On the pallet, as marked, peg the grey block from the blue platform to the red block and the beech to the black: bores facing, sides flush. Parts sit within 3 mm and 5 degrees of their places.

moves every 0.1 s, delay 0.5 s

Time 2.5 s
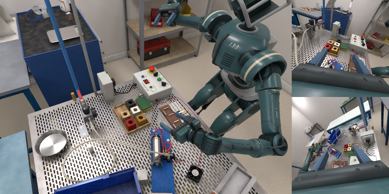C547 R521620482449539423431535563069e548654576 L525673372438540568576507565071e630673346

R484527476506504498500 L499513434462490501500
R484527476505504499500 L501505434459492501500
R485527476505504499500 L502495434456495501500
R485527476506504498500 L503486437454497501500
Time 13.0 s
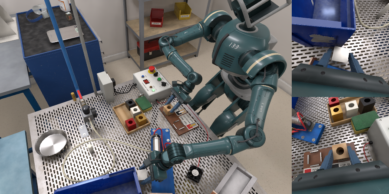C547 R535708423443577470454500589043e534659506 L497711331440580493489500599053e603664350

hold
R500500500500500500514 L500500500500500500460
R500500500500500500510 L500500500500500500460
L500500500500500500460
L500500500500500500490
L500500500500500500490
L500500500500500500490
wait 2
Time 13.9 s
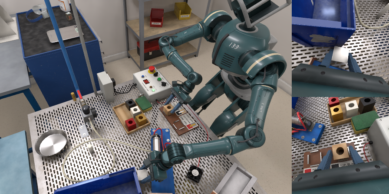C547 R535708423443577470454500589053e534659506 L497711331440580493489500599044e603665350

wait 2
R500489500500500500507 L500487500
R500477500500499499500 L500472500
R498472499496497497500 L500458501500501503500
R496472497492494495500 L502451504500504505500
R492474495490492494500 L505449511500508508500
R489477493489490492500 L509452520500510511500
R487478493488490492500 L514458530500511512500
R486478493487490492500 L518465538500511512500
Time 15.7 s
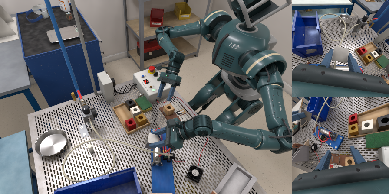C547 R525681417476569432436541564060e530654530 L510670356418556513518503598044e629653339

R488480495489491493500 L510501551500510511500
R489482496490492494500 L505502546500509510500
R491486496491493495500 L499503536500508508500
R493489497493495496500 L495504527500506506500
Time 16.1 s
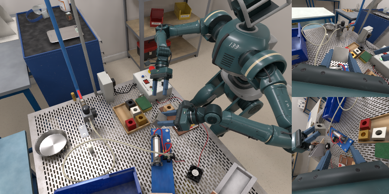C547 R519671415495556417434560544060e530655533 L519665380413540528534508594044e637651339

R496494499497497498500 L496503515500503504500
R500498500
hold
hold
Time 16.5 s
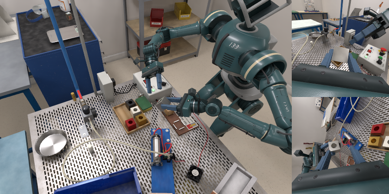C547 R513662413512541410436573525060e531660530 L523666401412526540545515588044e634659341

hold
hold
R507507495
R515513490500501499500
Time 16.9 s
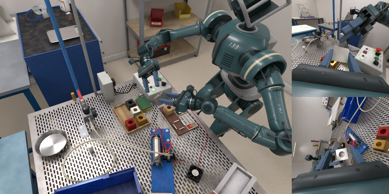C547 R512660412517537409437575519060e532661528 L521667406413522544548517586044e632663342

R517516488
R515515489
R513513490
R510510493
R505505496
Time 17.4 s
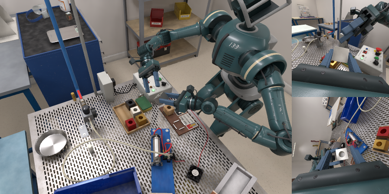C547 R514662411517537409437575519060e532662528 L521667406413522544548517586044e632663342

hold
hold
hold
R500500501500500500460
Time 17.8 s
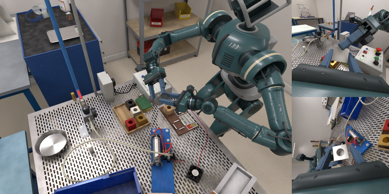C547 R520668406516537409438576519060e533665526 L521667406413522544548517586044e632663342

R500500500500500500460
R500500500500500500460
R500500500500500500460
R500500500500500500490
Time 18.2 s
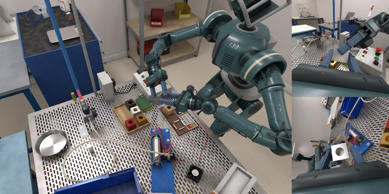C547 R521669405517537409438576519060e533665526 L521667406413522544548517586044e632663342

R500500500500500500490
R500500500500500500490
hold
hold
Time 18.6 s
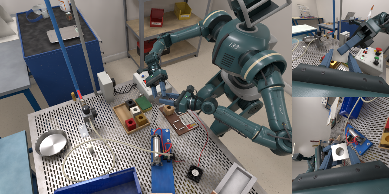C547 R521669405517537409438576519044e533665526 L521667406413523544548517586044e632663342

hold
hold
L500500500500500500514
L500500500500500500509
hold
L500500500
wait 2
R492491506 L508491498
R486484512500499501500 L516481494
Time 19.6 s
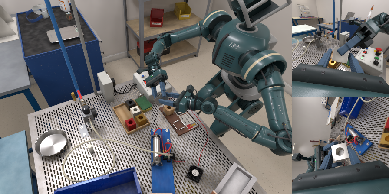C547 R521669405516537409438576520044e533665526 L521667406413522544548517586053e632663342

R491488512500496504500 L523475487501497498500
R501498509501493508500 L527475480502494496500
R510507504502490511500 L528479469503491493500
R517514500503489512500 L525485459504488492500
R520518498503488512500 L521490454505487491500e539442513
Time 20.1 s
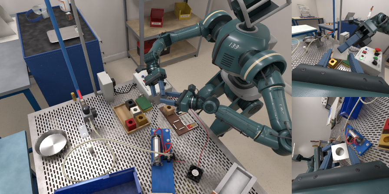C547 R518666408517537409437575519044e532663527 L525663405413523544548517586053e635658340

R519518498502488512500 L517494453505487490500
R518519498502488513500 L513497452504486490500
R518519498503488513500 L511501454503486490500
R518519498503488513500 L510505457503486490500
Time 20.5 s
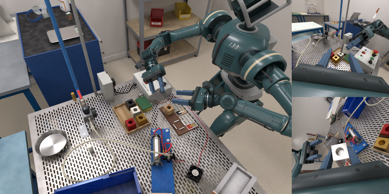C547 R521668410523543413424564512044e532663527 L536654392410529533537509593053e653634340

R518519498502488513500 L508508459503485490500
R517520498503488512500 L506513461503485490500
R515520498503488513500 L506517464502486490500e496493501
R515520498502488513500 L505523468502486490500
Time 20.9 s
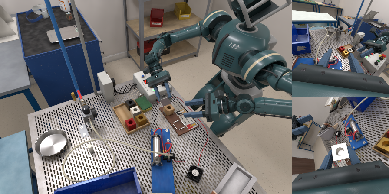C547 R529677409529552420412548499044e533664524 L542652371411542516517499598053e664615347

R514521499502488513500 L504527474502485490500
R513522499503488512500 L503530479501485491500
R511522499503488512500 L503531483501485491500
R508521500502490512500 L503532487501485491500
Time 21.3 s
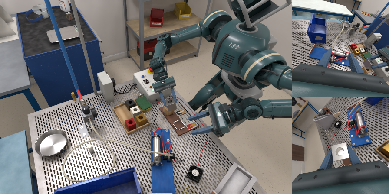C547 R537686408532561428406529483044e533665521 L545658354416555499495494600053e664611349

R506519500502491510500 L503532490501485491500
R503516500502492508500 L502530494500486492500
R501512501502494507500 L502527496500488493500
R501506501501497504500 L502523498500489495500
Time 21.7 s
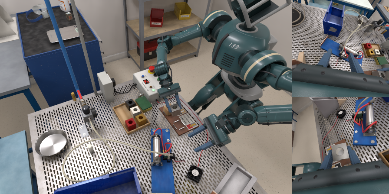C547 R543696407532570437407512466044e534665517 L546671344427566483471493596053e659617345

R501501500500499501500 L502519499499491496500
L501511500499495497500
L501503500500498499500
hold
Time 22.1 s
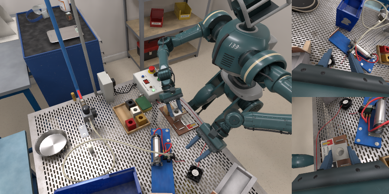C547 R544703408529576443411501455044e534665514 L547684340441575469451497587053e652633340

hold
R503501492
R507502485
R509502483499499500500
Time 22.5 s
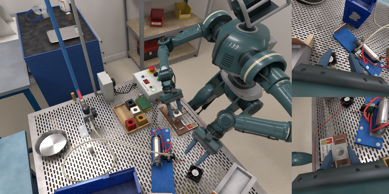C547 R544704407529577443411500454044e534665514 L548689340447577464443500582053e649641339

R507503484
R505506489
R503508495
R501507499
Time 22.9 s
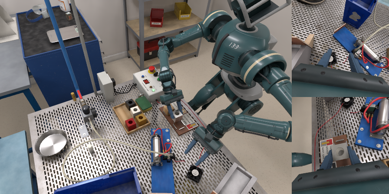C547 R546704404529577443411500454044e535665510 L548689340447577464443500582053e649641339

R500505500
R500505500
R500505500
R500506500
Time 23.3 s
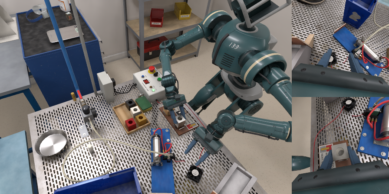C547 R548707399530576442411500454044e536667506 L548689340447577464443500582053e649641339

R500505500
hold
hold
R500500500500500500500
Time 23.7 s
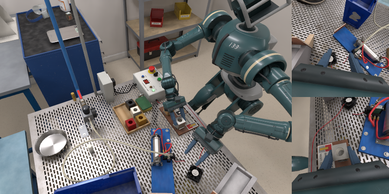C547 R548709399530576442411500454044e537668506 L548689340447577464443500582053e649641339

hold
hold
hold
hold
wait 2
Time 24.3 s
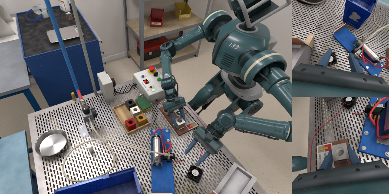C547 R548710399530576442411500454044e537669506 L548689340447577464443500582053e649641339

hold
R500500500500500500515
R500500500500500500509
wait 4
R500489500501500501500 L499491500
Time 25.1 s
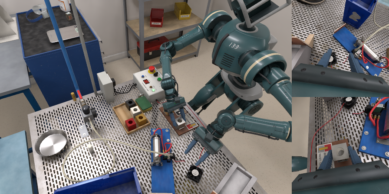C547 R548710399530576442411500454053e537669506 L548689340447577464443500582053e649641339

R499477503501501501500 L499482500
R492473514500505500500 L500476500
R484476528500510500500 L500474500
R478481538500513500500 L499476500
R476487544500515500500 L499481500
R474490546501516500500 L500490500
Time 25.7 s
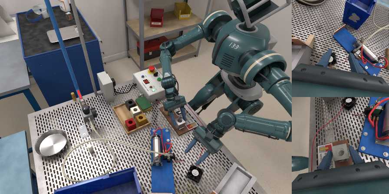C547 R548705399529576442411499454053e536666506 L548685340447576464443500582053e649641339

R473491547501516499500 L500497500
R473493547500516499500
R474494548500516500500
R474493548501515500500
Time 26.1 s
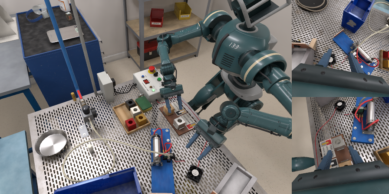C547 R540697415517576438404499472053e532661524 L548675340447576464443500582053e649640339

R474493548501515500500
R474493548500516500500
R474494548500516500500
R474494549501516500500
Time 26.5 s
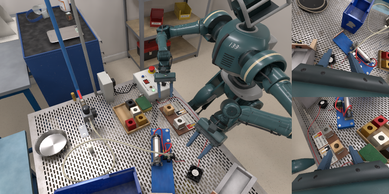C547 R528693437501576435400500497053e534659547 L548674340447577464443500582053e649641339

R474495549501516499500
R474495549500516500500e522487532
R474495549500515500500
R474495550500515500500
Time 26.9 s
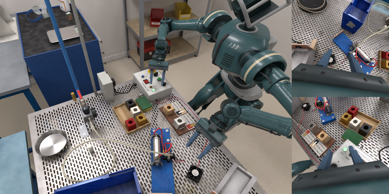C547 R516690458486576437402499522053e541656566 L548674340447577464443500582053e649641339

R474496550501516500500
R474496550501516500500
R474496550500516500500
R475497550500516500500
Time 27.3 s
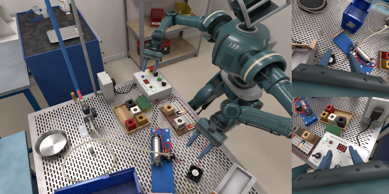C547 R505687480471577443410500545053e551651580 L548674340447577464443500582053e649641339

R475498550501516500500
R475500550501516500500
R475502550500516500500
R477504547500515500500
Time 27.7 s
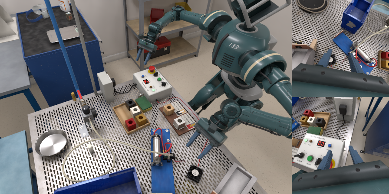C547 R493686503458577452424500565053e562647589 L548674340447577464443500582053e649641339

R481507541500513500500
R486511530501511500500
R490513520501508500500
R495509510500504500500
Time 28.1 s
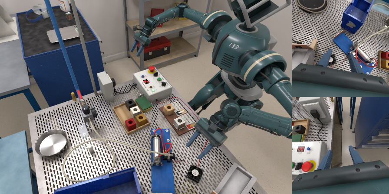C547 R482685525448577463442500582053e568645594 L548674340447577464443500582053e649641339

R499504503500502500500
R500500500
hold
hold
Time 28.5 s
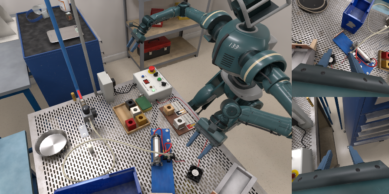C547 R476690539443577473457500590053e570645595 L548674340447577464443500582053e649641339

R500500500
B500500498
B500499491
B501499480
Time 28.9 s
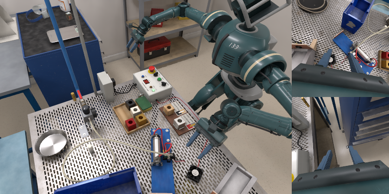C547 R475691540443578474458500591053e570645595 L548674340447577464443500582053e649641339

B502498470
L500500500 B502498461
B502497452
B502497444
B502496438
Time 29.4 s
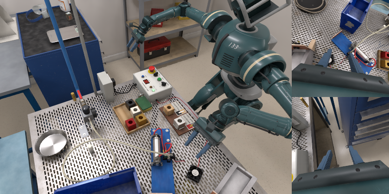C547 R477691545442577475461500592053e573645597 L544674343446576465446500584053e644641339

B503496432
B503496428
B503496425
B503495423
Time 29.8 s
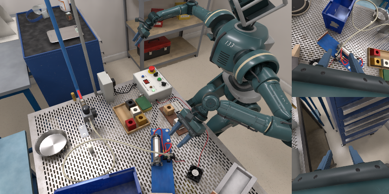C547 R488691567439577484475500597053e591645605 L525674358441577473458500591053e624641339

B503495422
B503495423
B503496425
B503496429
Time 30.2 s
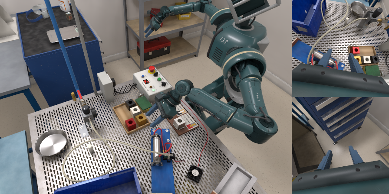C547 R510691598437577498497500600053e619645613 L500674386437577487479500598053e592641346

B502496434
B502496441
B502497447
B502498455
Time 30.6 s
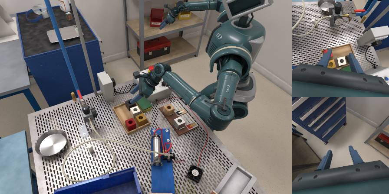C547 R542691626438577513521500598053e651645614 L481674422436577502503500600053e561641361

B502498464
B501498474
B501499484
hold
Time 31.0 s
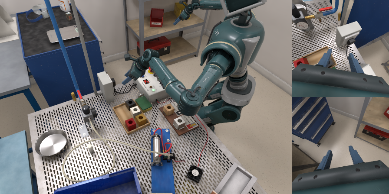C547 R571691642442577524539500592053e675645609 L473674453437577514522500598053e540641378

hold
hold
hold
hold
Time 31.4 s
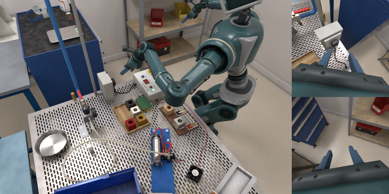C547 R585691647444577529546500589053e686645605 L471674467439577520530500595053e532641387

hold
L498489495500496499500
L495479487500491499500
L490479474501486498500
L484483462501483498500
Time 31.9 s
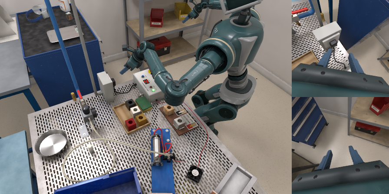C547 R584691647444577529546500589053e686645605 L471674467439577520530500595053e532641387

L482489455500482497500
L481494452500482497500
L481498450501482498500
L481500450501482498500
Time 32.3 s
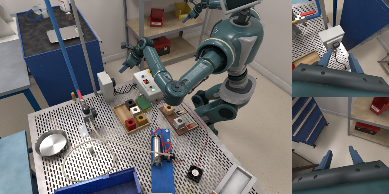C547 R584691647444577529546500589053e686645605 L468667461438578513518498598053e532639387

L482502451501482497500
L482504452500482497500
L482504451500481498500
L482506451500481498500
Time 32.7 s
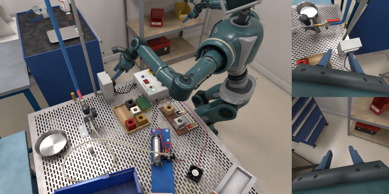C547 R584691647444577529546500589053e686645605 L459664440440580497490497600053e538627383

L482506452500482498500
L481506453500482498500
L481505453500482498500
L482506454500483498500
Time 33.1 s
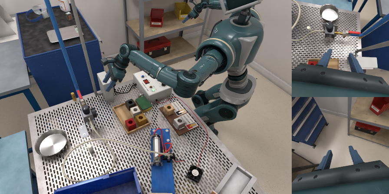C547 R585691647444577529546500589053e686645605 L451665418447583482463497593053e539624382

L484507457500484498500
L486507463500485497500
L488504471499487498500
L491502479499491499500
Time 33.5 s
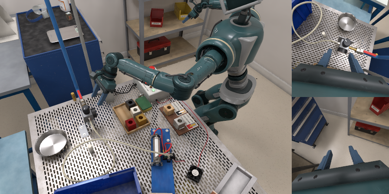C547 R585691647444577529546500589053e686645605 L442668397457585469438497579053e534634385

L494501488499495500500
hold
L499499500
hold
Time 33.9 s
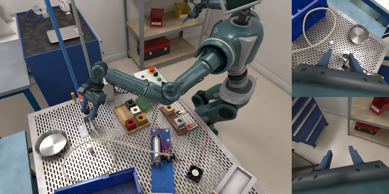C547 R584691647444578529546500589053e686645605 L436671380469587462422499562053e524649396

hold
hold
L500511497500500500486
L501522492
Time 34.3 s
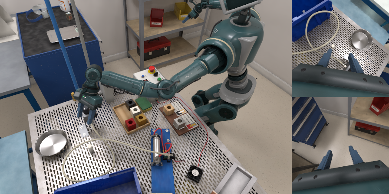C547 R585691647444577529546500589053e686645605 L435672376471587460419500559053e522649399

L501529489
L501531488501500501500
L501532487
L502532486500500500500
L502532487
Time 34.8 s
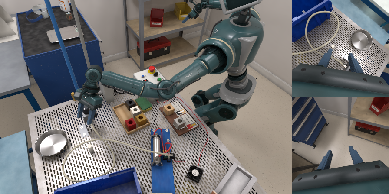C547 R585691647444577529546500589053e686645605 L435675375471587460419500559042e523650397

L501531487
L501528489
L501523490
L501518492
